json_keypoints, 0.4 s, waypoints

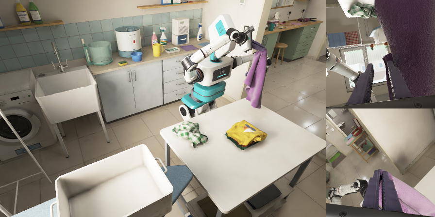R 407 29 549, 33 84 -42, 55 -54 -64, 6. L 345 64 327, 9 -99 -14, 100 10 -1, 31. Base. Camera 1058 -1193 952, -68 45 -57, 57 82 -3
{"right": {"points": [367.1, -72.1, 599.0, 400.0, 36.1, 556.9, 414.4, 22.0, 540.1]}, "left": {"points": [333.9, 182.1, 343.3, 370.3, 66.2, 326.6, 320.0, 61.3, 326.9]}, "base": [0.0, 0.0, 0.000]}

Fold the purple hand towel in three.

{"right": {"points": [366.8, -72.4, 598.9, 399.4, 36.2, 557.2, 414.3, 21.5, 539.7]}, "left": {"points": [337.6, 152.6, 339.5, 374.2, 36.7, 322.8, 323.8, 31.9, 323.0]}}
